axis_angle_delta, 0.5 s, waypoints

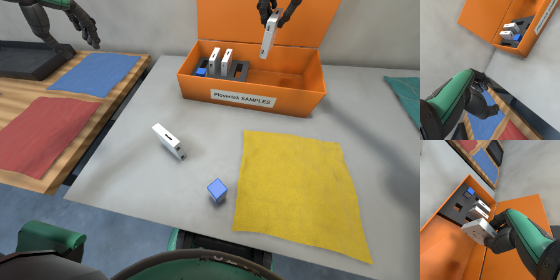R 661 -48 198, 24 -6 -97, 21 98 -1, 15, tips 15 34 123, 20 64 125, 4 64 125, -13 64 121, -28 62 109. L 471 390 209, 10 23 -97, -91 42 0, 45, tips 14 -16 124, 21 -77 125, 4 -77 125, -12 -77 122, -28 -79 109. Base. Head 12 44. Camera 190 17 360, 49 15 -86, 20 -98 -6

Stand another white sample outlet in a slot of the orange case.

right position: 3.6 6.8 -1.1; rotation: 0.03 -0.02 1.00 11.2; gripper: 0.0; thumb: 0.0 1.3 -0.5; index: 0.0 -0.9 -0.3; middle: 0.0 -0.4 -0.2; ring: 0.0 -0.1 0.0; little: 0.0 0.1 0.0
left position: 0.0 0.0 0.0; rotation: -0.98 0.01 -0.20 0.1; gripper: 4.6; thumb: 0.0 0.0 0.0; index: 0.0 0.0 0.0; middle: 0.0 0.1 0.0; ring: 0.0 0.1 0.0; little: 0.0 0.0 0.0
base: 0.0 0.0 0.0
head: 0.0 -0.3
